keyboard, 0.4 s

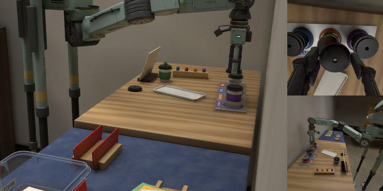R 342 314 1359, -1 100 0, -21 0 -98, 58. Base. Camera 445, 1 30 95, 100 -3 0

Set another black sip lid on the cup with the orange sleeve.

> d10 f27 w11 x3
